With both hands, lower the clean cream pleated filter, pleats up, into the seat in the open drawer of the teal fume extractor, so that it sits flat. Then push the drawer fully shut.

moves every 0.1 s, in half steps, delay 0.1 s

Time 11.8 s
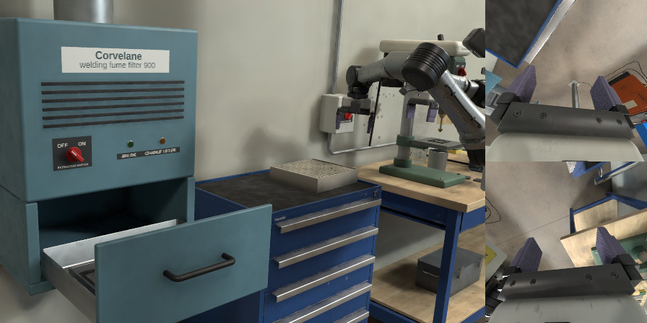C513 R684563753492600495452501588094e759537791 L602565679498600504596504472094e629506601

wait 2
L499500497500498500500
L496498491500496500500
L494496486502494501500
L491494482502492501500
L489494477501490503500
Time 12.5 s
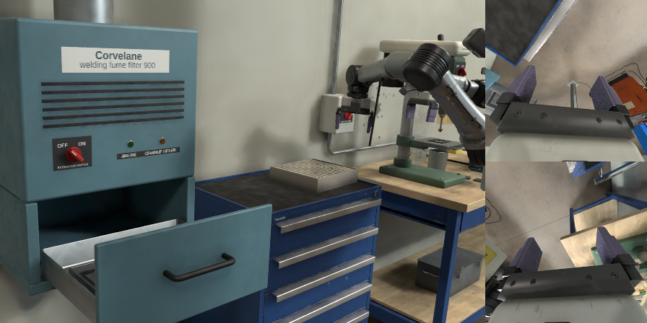C513 R684563753492600495452501588094e759537791 L601564677497600505597504475094e630507599

L486494470503488504500
L486494466504486502500
L486496461504484502500e513506466
L483496458504482502500e516506463
L483496453504480500500
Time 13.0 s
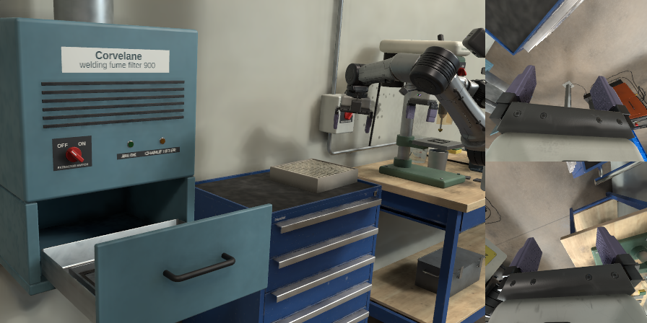C513 R684563753492600495452501588094e759537791 L597563668494600508599507488094e632509591

L485500450504478500500
L485502450504478500500
L487506451507478499500
L488508449507478499500
L490512450506476496500e511536452
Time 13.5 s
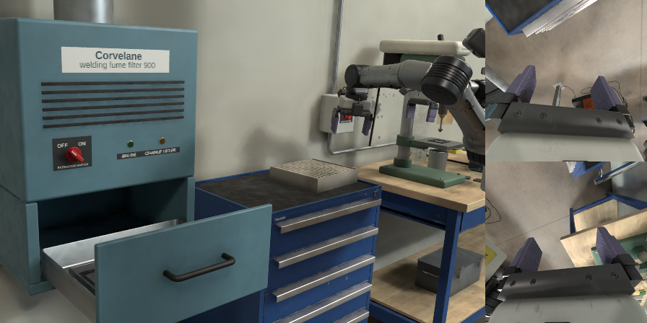C513 R684563753492600495452501588094e759537791 L593563655493599512599506509094e636514579

L492516453506476496500e508542454
L493522456508476497500e508546454
L495526461509478496500e508548459
L497528467508478493500e503552463
L498530472508480493500e500554469
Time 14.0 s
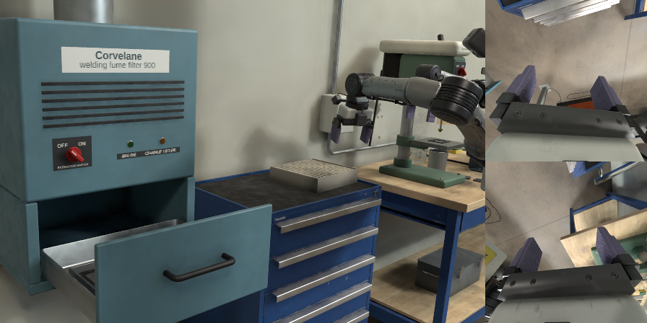C513 R684563753492600495452501588094e759537791 L591569643493598518595501531094e638526566

L499534479508482493500e498556472
L502536487509482491500e493560478
L505534496507484490500e490558484
L504534505506486492500e488556489
L505534512506488492500e484556496
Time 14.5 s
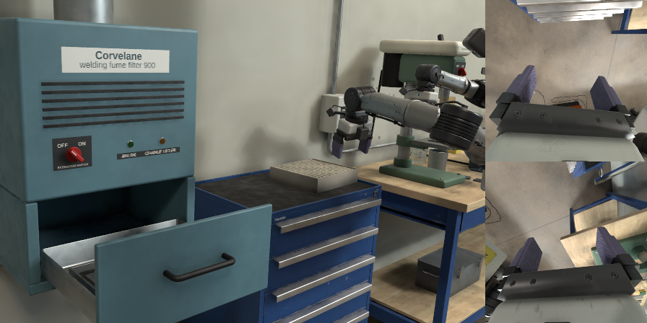C513 R684563753492600495452501588094e759537791 L592578639497597525588490546094e638542559

L506532519505488494500e482556500
L508530524505490494500e478554507
L508526529505492494500e475550514
L508522533503494495500e477540515
L509516539502494496500e474532520
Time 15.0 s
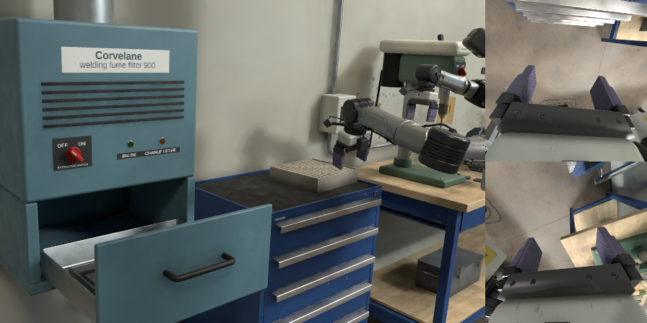C513 R684563753492600495452501588094e759537791 L593586645501595531582482554094e632556560

L511512539501494498500e473530522
L510508541e471524526
L510506541500498500500e469520529
L510502541499496502500e471514530
L509498540498496504500e473508531
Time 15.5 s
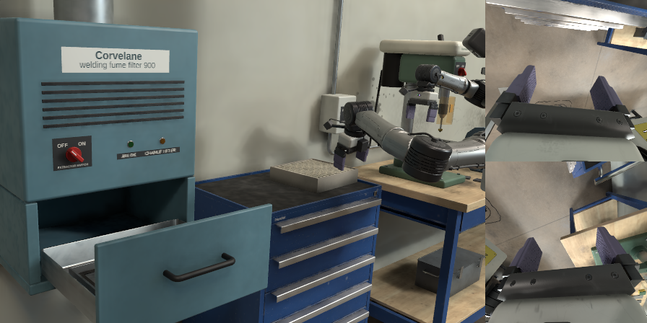C513 R684563753492600495452501588094e759537791 L596589656500595531580481557094e625564567

L509494539498498504500
L509492536497498505500
L509490531497496505500
Re501500498 L509488531499496506500e482490527
L508486529498498508500e487484525
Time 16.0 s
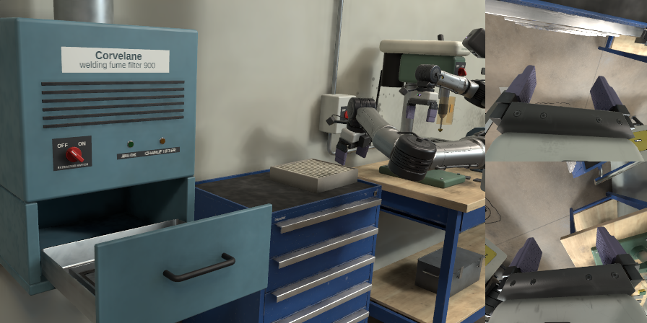C513 R684563753492600495452501588094e759537791 L599587666495596529579486560094e618565575

L506484528497496510500e485482526
L506484523495496509500e487482525
L506486519496496507500e490482520
L505486516498498508500e492484516
L503488513498498508500e495486511
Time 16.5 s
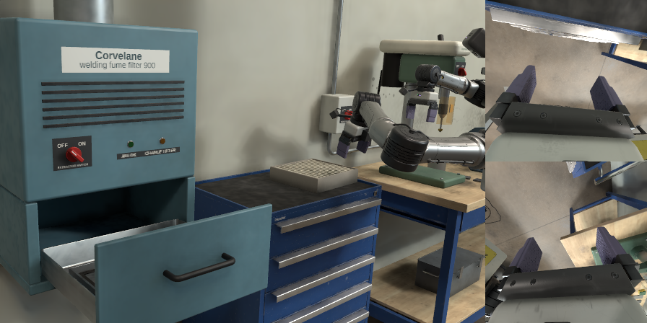C513 R684563753492600495452501588094e759537791 L600583672487596526577494563094e615561581

L501490512499496506500e495488509
L502488510500496504500e496484512
L503490508498498504500
L502492505498498504500
L501496503498500504500
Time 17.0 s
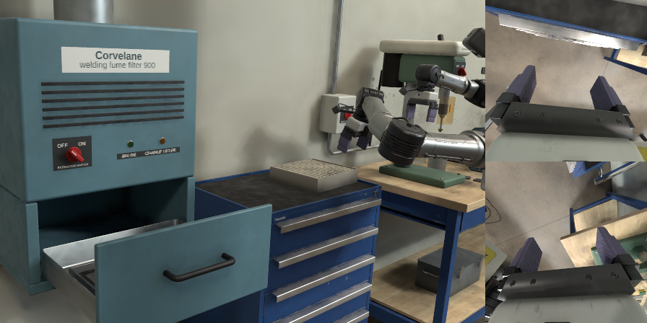C513 R684563753492600495452501588094e759536791 L601580675481595524576499565094e613557584

hold
L499498502
L499498502500498500500
L500500500
hold
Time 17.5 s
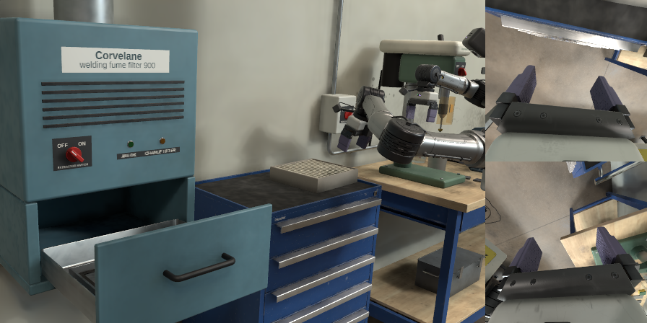C513 R684563753492600495452501588094e759537791 L601580675480595523576500565094e613556585

hold
R527500487500500500460
R555500472500500500460
R576500462500500500460
R585500456500500500460
R589498453500500500460
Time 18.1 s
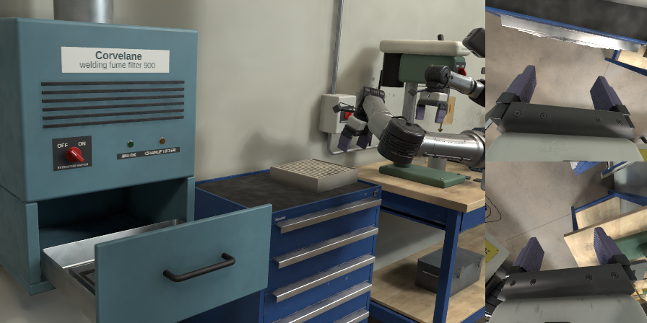C513 R694563748492600495452501588082e765536792 L601580675480595523576500566094e613556585

R588498455498500499460
R581500461498500499460e549490500
R567500467499500497460e541488499
R537500481499500497460
R512500495500500500463
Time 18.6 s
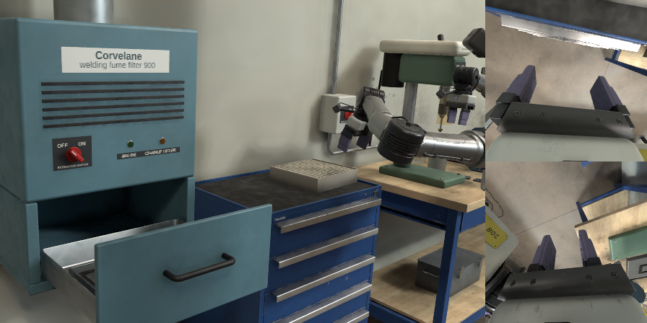C513 R716563737492600495452501588037e779534793 L601580675480595523576500566094e613556585

hold
hold
hold
B500504500
B500513499
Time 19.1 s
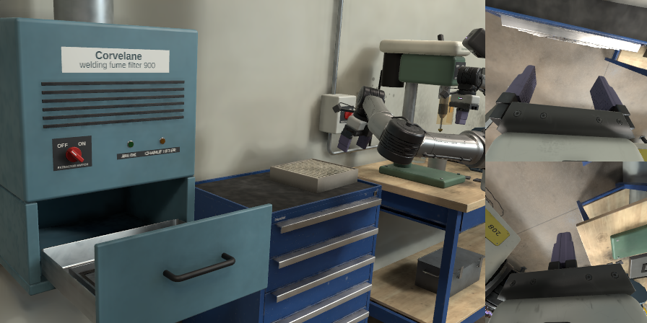C513 R718563736492600495452501588000e780534793 L601580675480595523576500566094e613556585

B500525498
R496500495 B500536497
B499545496
B499553495
B499559495
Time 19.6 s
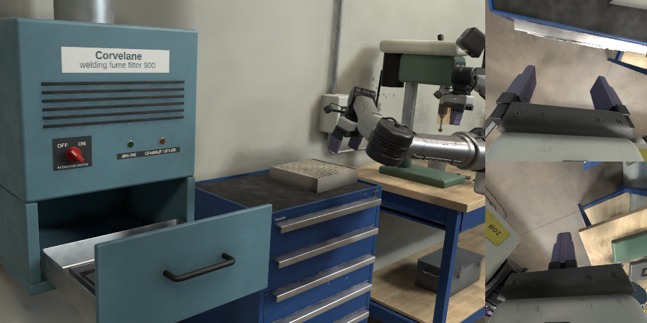C513 R707563727492600495453501588000e770534783 L590580667480595523576500565094e601556577

B499563495
B499566495
B498566494
B497564494
B498560495
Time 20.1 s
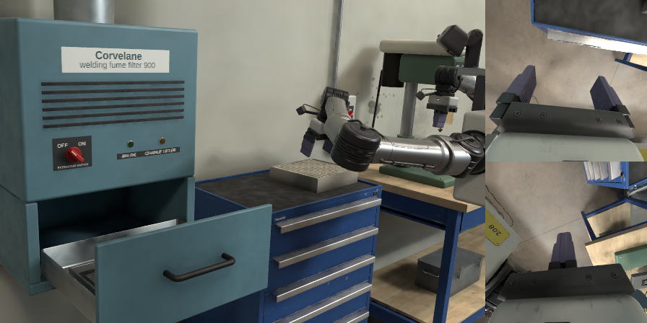C513 R682563704492600495455501589000e746534760 L564580647481595524577500563094e574556557

B498555496
B498547496
B498538497
B498528498
B499518498
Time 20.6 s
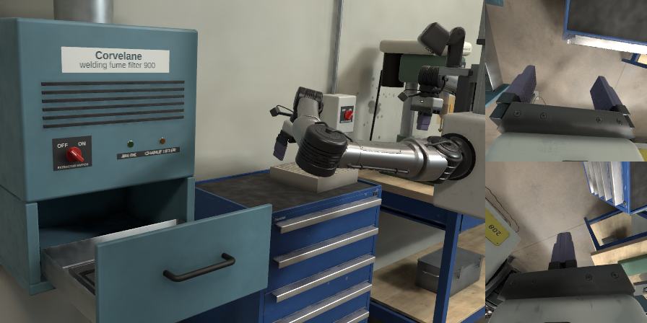C513 R662563686492600495456501590000e727534740 L543579630481595524578500562094e551556540

B500508499
hold
hold
hold
hold
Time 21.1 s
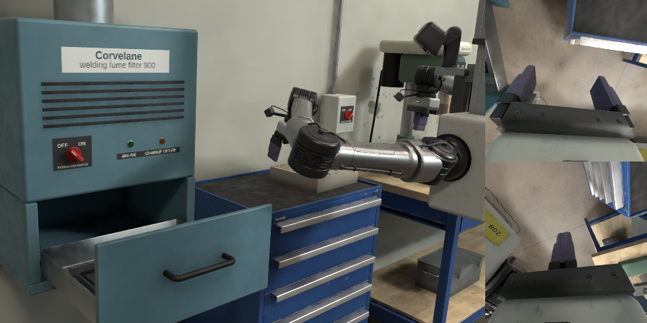C513 R659563683492600495456501590000e724534737 L540580628481595524579500562094e548556538

hold
hold
R492508525499506502500 L504506522501500498460
R481518551499514506500 L507512548501500498460
R472526576498520508500 L509516574501498498460
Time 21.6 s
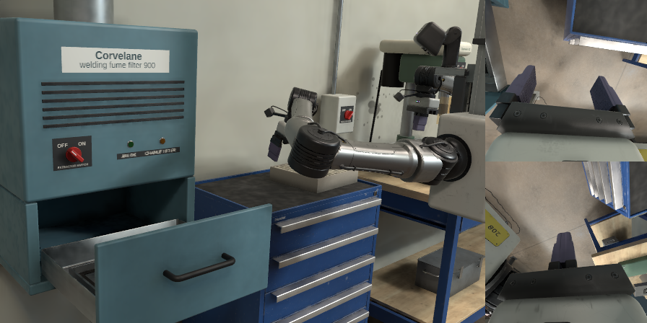C513 R659563685491599495458501591000e725535737 L540580629482595524579499562094e547556539

R470532590498524508500 L512518587502498496460
R466534597497528510500 L513520592502498496460
R465536599499528511500e526534507 L512522594502498496460
R464536601499528511500e520528506 L512522596502498496460e489478591
R464534601499528511500 L513520597504498497460
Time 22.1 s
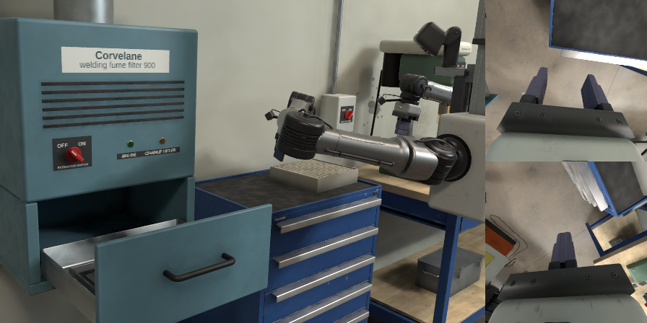C513 R650572709482598496479500598000e732545740 L543585652484596525577497563055e541550560

R464534601499528511500 L513520597504498497460
R464536601499530511500 L512522596502498496463
R464536601499528511500 L512520596502500496500
R463534603498528513500 L513520597504500497500
R464534601498528513500e485516503 L513520597504498497500
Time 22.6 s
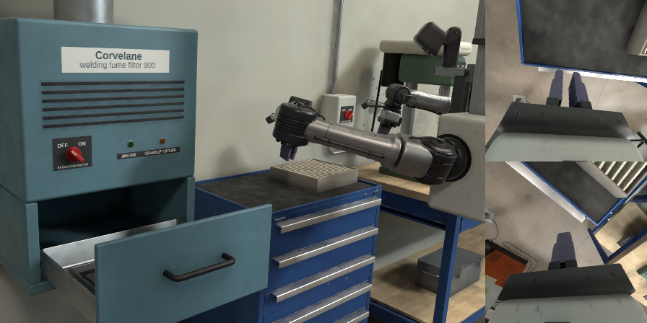C513 R640582736473596500506502600000e733554742 L546591679487596526576493564010e541548586

R464534601499528511500e480518503 L512522594503498495500
R464534601499528511500e469520504 L512520596
R462534600499528511500 L512520596504498497500
R463534603499528511500 L513520597504498497500
R463534603498528513500 L512520596504498497500e539512590
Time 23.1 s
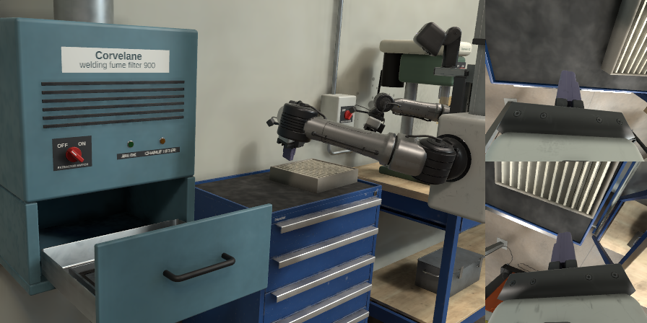C513 R631591764465593506531506595000e726559743 L550597705490596527575489565000e546551611

R463534603499530511500 L512520596502498496500
R463534603501530512500 L512520596502498496500
R464534601501528512500 L512520596504498497500
R464532596499526511500 L512520591504498497500
R469526583499524511500 L509516579504498497500
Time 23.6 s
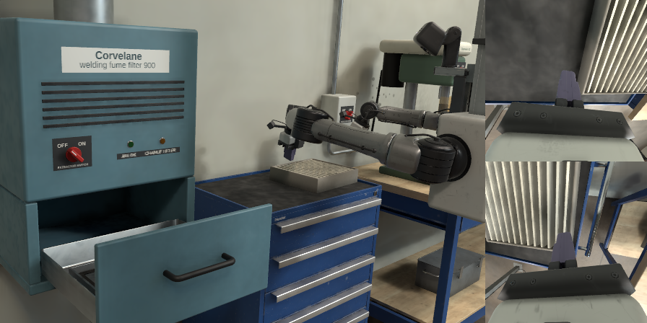C513 R621601791459590514554512583000e710565742 L553603731493596529573485566000e560556636

R473520565501520507500 L507512562
R485510537 L503508533
R493502510501504503500
R497500501 L496498500
hold
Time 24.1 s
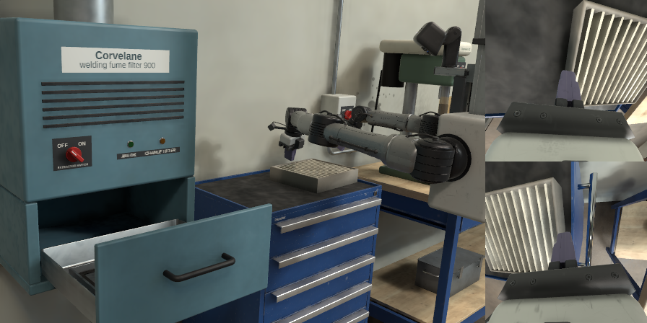C513 R616605805456588519564515575000e694568738 L555606744494595530572483567000e573561650

hold
hold
L500500500
R499514497 L502514501
R497538496 L502540501
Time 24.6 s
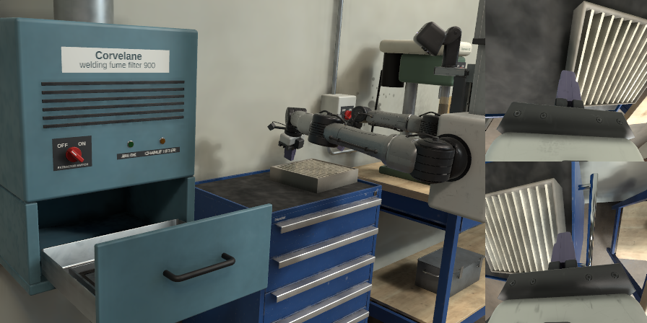C513 R616606805456588520564516575000e694568738 L555606744494595530573483567000e573561650

R497564492 L503564499
R496578491 L503578499
R496574491 L504574500
R495556493 L505556503
R493534492 L507534508
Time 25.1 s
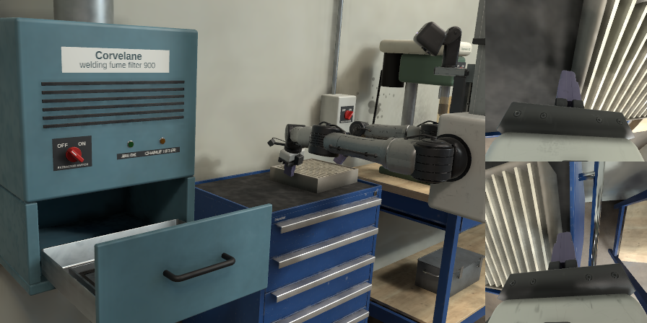C513 R615623803456588520564516575000e694576738 L556624744494595530573483567000e574570651

R489516490 L510516512
R488502489 L512504513
R487500486 L512500513
R489500490 L509500509
R493500492
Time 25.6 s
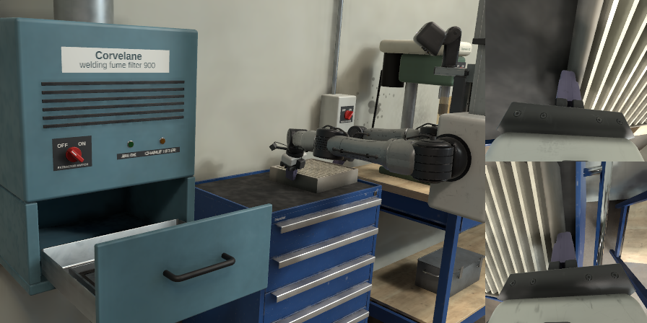C513 R613626801456588520565515575000e694579737 L558627747494595530572484567000e578573654

L509500505501502498500
hold
hold
R492482494 L509482505
R493462492 L509460505
R498440486 L512438499
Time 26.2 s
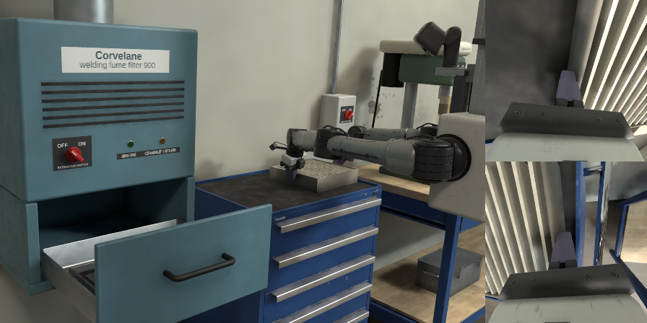C513 R613625801457588520565515575000e694578737 L558626747494595530573484567000e578573654

R504434475499500502500 L519432489
R518454451499502502500 L533454467501502498500
R532482429 L543482446501504498500
R537498411497502501500 L547498430501506498500
R531502404 L542500423
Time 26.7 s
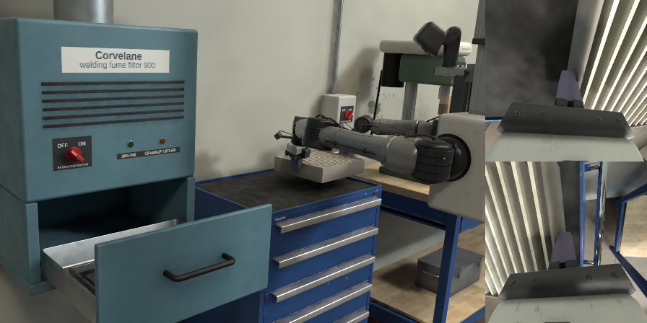C513 R618614792457588521566514574000e709572742 L563615739494595530573484566000e566563644

R524502400499502502500e569486506 L535500419501504498500e445478431
R519502397499502502500e555488501 L531500417501504498500e452476431
R515500395 L526500414502504496500
R509500395497502501500 L522500413500504496500
R505500394 L518500413499504497500
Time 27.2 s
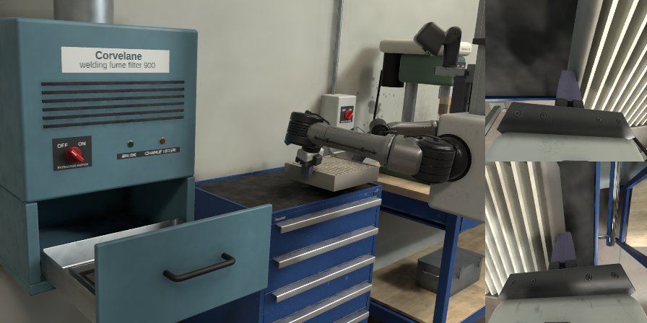C513 R627615767458588523568514572000e727570743 L570616716495595530576484563000e551558624

R500500394498500504500 L513498412501504498500
R498500394498502504500 L511496413502504496500
R495500392e484494501 L507498412502504496500
R490498392499500502500e478496500 L505498411501504498500e479494422
R489496393499500502500e463502501 L503496411499504497500e480494416
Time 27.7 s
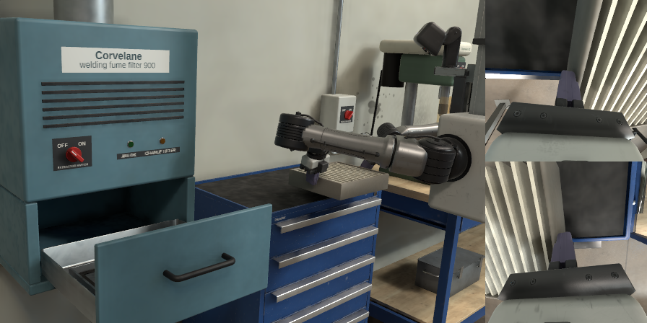C513 R630616741459588524571515569000e729570743 L571616691496595530577484561000e542557603

R488498397e458504499 L500496417e486496418
R485498402499500502500e451506500 L500498421502504496500
R485496416e454506499 L501496433
R485496432498500504500e457500500 L502496447e497508445
R488496458e471500499 L506496471501502498500e500506469
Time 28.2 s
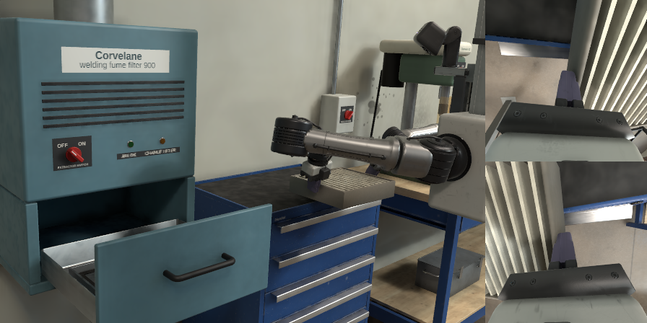C513 R629616716459588525572514568000e719571743 L569616668496595530579484559000e539556581

R492498480 Le500506491
hold
hold
R490498493
L509498505
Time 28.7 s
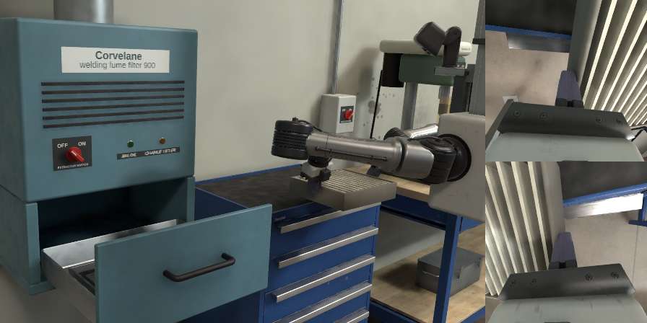C513 R628616712459588525572514568000e717570743 L569616664496595530579484559000e539557576

hold
hold
R492492494 L508492506
R492482494e494486499 L509480505e500482504
R492468494e494472499 L510468507e500468504
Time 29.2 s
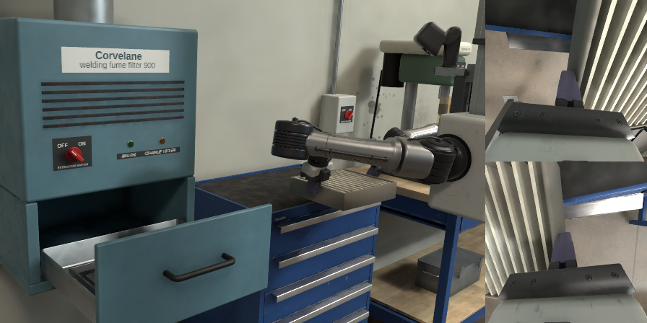C513 R628616712459588525572514568000e717570743 L569616663496595530579484559000e539557576

R489456495e494462499 L508458506e500462504
R490448493e494458499 L508450506e501458503
R492450494e494458499 L509448505e500456504
R492454494e494460499 L510454507e500458504
R492458494e494462499 L510458507e500462504
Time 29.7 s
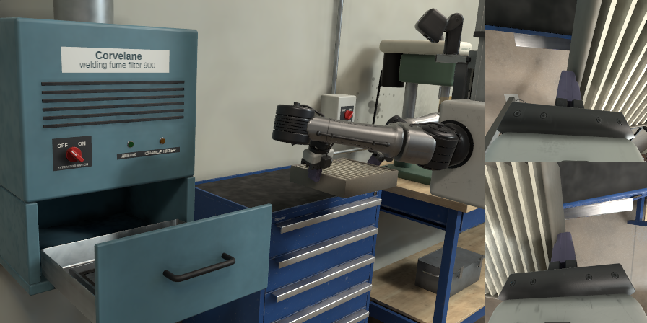C513 R628604712459588525572514568000e717560743 L569604663496595530579485559000e539547576

R492462494e494466499 L510462507e500464504
R490462493e494468499 L509462505e500466504
R490458493e494462499 L509458505e500460504
R490452493e494456499 L508452506e500454504
R492452494e494456499 L510452507e499454506
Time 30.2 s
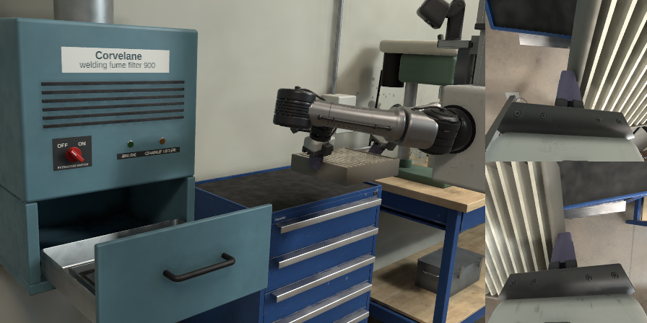C513 R628593712459588525572514568000e717550743 L569594663496595530579485559000e539537575

R492454494e494456499 L510452507e500454504
R492458494e494460499 L510456507e500458504
R490458493e494462499 L508458506e500462504
R490454493e494460499 L509454505e500458504
R492454494e494458499 L510454507e500456504
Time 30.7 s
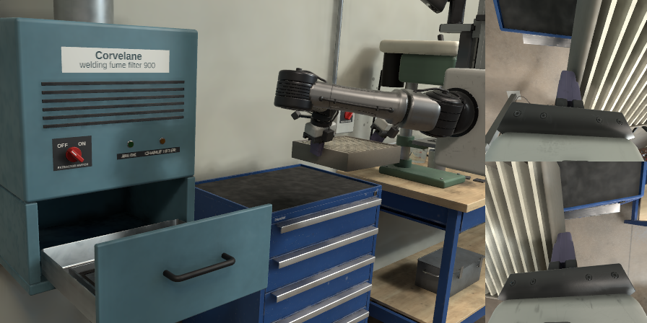C513 R628582712459588525572514568000e717538743 L569582663496595530579485559000e539525576

R492462494e494464499 L510462507e499462506
R492472494e494472499 L510472507e499468506
Re492484498 L509484505e501478507
Le500496504
hold
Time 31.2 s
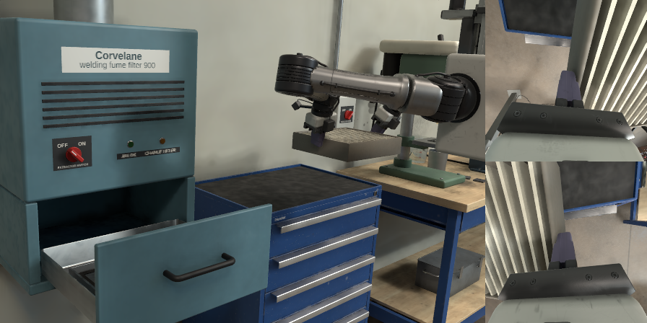C513 R628575712459588525572514568000e717529743 L569576663496595530579484559000e539516576

R492494494
hold
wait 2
B500501501
B500503501
L508496506 B500505502
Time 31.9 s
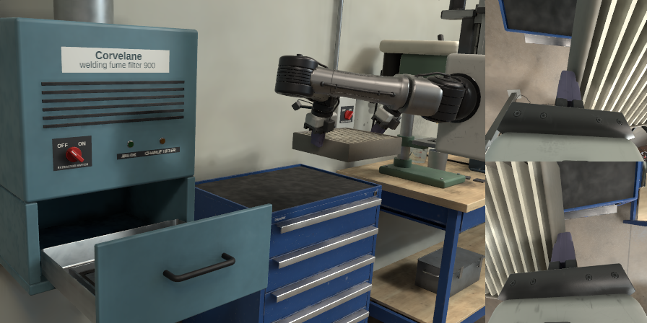C513 R628575712459588525572514568000e716529743 L569576663496595530579484559000e539516576

R490496493 B499506503
B499508503
B500509503
B500509504
B499509504
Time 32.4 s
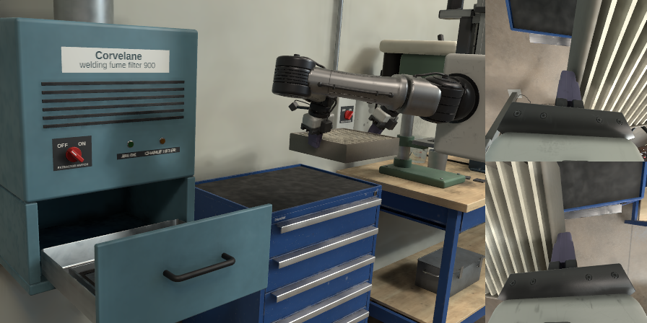C513 R624575709459588524571514568000e712529741 L565576660496595530578485560000e536516572

B499510504
B500510504
B500510504
B500509504
B500508503
